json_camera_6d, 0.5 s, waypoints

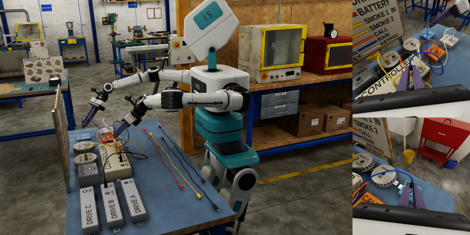R -544 39 1780, -50 84 -20, -66 -22 71, 11. L -309 87 1552, -65 63 43, 27 -33 90, 11. Base. Camera 720, -4 -94 -34
{"right": {"position": [-0.544, 0.039, 1.780], "rotation": [-0.559, -0.487, -0.671, -0.665, -0.221, 0.714], "gripper": 0.011}, "left": {"position": [-0.309, 0.087, 1.552], "rotation": [-0.708, -0.705, -0.046, 0.272, -0.333, 0.903], "gripper": 0.011}, "base": [0.000, 0.000, 0.000]}

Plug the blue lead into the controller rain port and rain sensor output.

{"right": {"position": [-0.545, 0.067, 1.789], "rotation": [-0.559, -0.484, -0.673, -0.666, -0.222, 0.713], "gripper": 0.000}, "left": {"position": [-0.310, 0.113, 1.564], "rotation": [-0.705, -0.708, -0.043, 0.274, -0.327, 0.904], "gripper": 0.000}, "base": [0.000, 0.000, 0.000]}
